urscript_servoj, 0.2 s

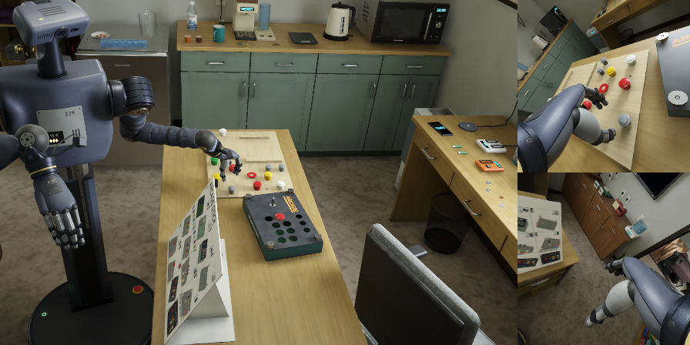R joints 85 29 -70 116 59 -94 65, 500 -35 352, 0 0 -100, 97 26 0, 96, tips 15 -12 123, 21 106 124, 4 106 125, -13 107 122, -28 104 102. L joints -45 1 59 130 1 -87 71, 40 567 81, 0 4 -100, 40 -91 -4, 48, tips 15 -15 124, 24 -78 125, 7 -78 125, -10 -40 66, -21 -39 60. Torso joints 769. Base. Camera 1470 -32 1130, -74 38 -55, 41 91 7
servoj([1.4919, 0.5100, -1.2254, 2.0297, 1.0321, -1.6326, 1.1399]) # right
rq_move(0) # right
set_thumb([0.015, -0.012, 0.123]) # right
set_index([0.021, 0.106, 0.124]) # right
set_middle([0.004, 0.106, 0.125]) # right
set_ring([-0.013, 0.107, 0.122]) # right
set_little([-0.028, 0.104, 0.102]) # right
servoj([-0.7854, 0.0119, 1.0269, 2.2768, 0.0237, -1.5178, 1.2354]) # left
rq_move(128) # left
set_thumb([0.015, -0.015, 0.124]) # left
set_index([0.024, -0.078, 0.125]) # left
set_middle([0.007, -0.078, 0.125]) # left
set_ring([-0.010, -0.040, 0.066]) # left
set_little([-0.021, -0.039, 0.060]) # left
set_torso([0.769])
set_base([0.000, 0.000, 0.0000])

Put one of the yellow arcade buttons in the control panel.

servoj([1.4932, 0.5089, -1.2249, 2.0294, 1.0329, -1.6338, 1.1404]) # right
servoj([-0.8674, -0.0322, 1.0362, 2.2774, 0.0603, -1.5387, 1.3558]) # left
set_thumb([0.015, -0.015, 0.125]) # left
set_base([0.000, 0.000, 0.0003])
